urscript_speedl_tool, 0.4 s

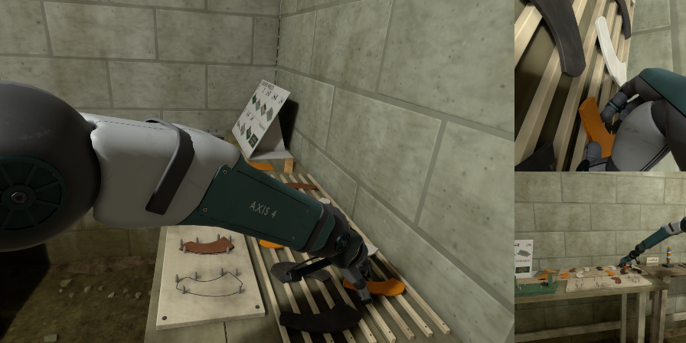R 232 416 459, 55 83 -13, 25 -1 97, 17, tips 16 23 106, 17 67 108, 6 44 74. Base. Camera 425, 2 38 92, 100 -5 0

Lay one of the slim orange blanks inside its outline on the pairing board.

speedl(in_tool([-0.007, -0.018, 0.008, 0.14, 0.35, 0.30]), a=5)
rq_move(215)
set_thumb([0.001, 0.003, 0.000])
set_index([0.002, -0.005, -0.001])
set_middle([0.000, 0.000, 0.000])
set_base([0.000, 0.000, 0.000])
